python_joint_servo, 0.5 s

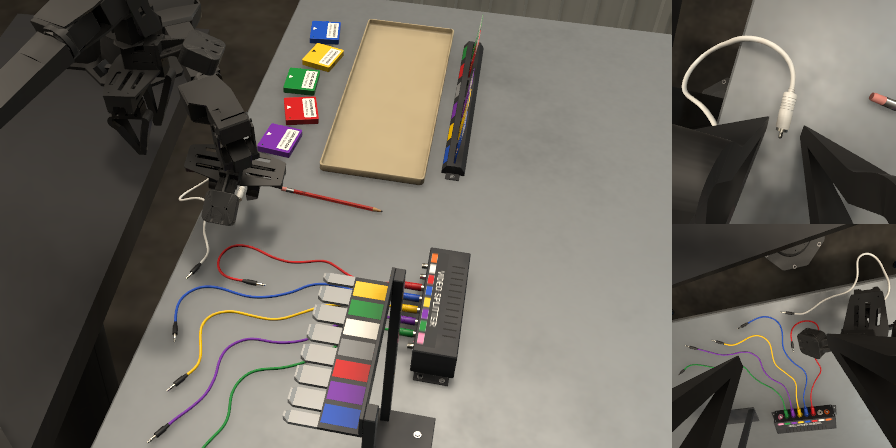R joints 62 17 57 -6 106 62, 279 -94 1105, 8 -5 -100, 3 100 -5, 66. L joints 58 52 44 -7 102 -36, 352 57 871, -7 34 -94, 99 -4 -9, 26. Camera 614 -982 1818, -7 72 -69, 99 12 2
right.servo_j([1.089, 0.304, 0.999, -0.099, 1.845, 1.084])
right.gripper.move(0.066)
left.servo_j([1.004, 0.911, 0.776, -0.125, 1.789, -0.631])
left.gripper.move(0.026)

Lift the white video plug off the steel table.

left.servo_j([1.009, 0.888, 0.844, -0.136, 1.726, -0.612])
